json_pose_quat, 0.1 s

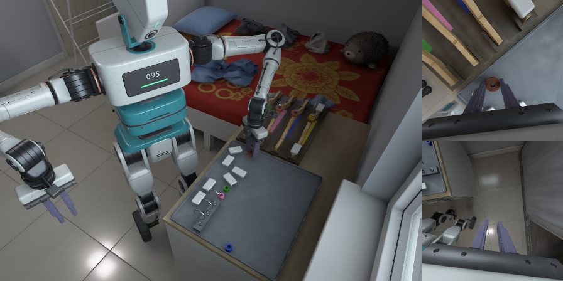R 399 -404 1029, 0 0 -100, 17 -99 0, 26. L 313 342 816, 0 0 -100, 100 -8 0, 40. Base. Camera 1005 -247 1772, -62 34 -70, 50 87 -2
{"right": {"position": [0.399, -0.404, 1.029], "rotation": [0.001, -0.996, -0.086, 0.001], "gripper": 0.026}, "left": {"position": [0.313, 0.342, 0.816], "rotation": [0.001, 0.734, 0.679, 0.001], "gripper": 0.040}, "base": [0.000, 0.000, 0.000]}

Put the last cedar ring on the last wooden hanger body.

{"right": {"position": [0.398, -0.403, 1.029]}, "left": {"position": [0.304, 0.362, 0.853], "gripper": 0.000}}
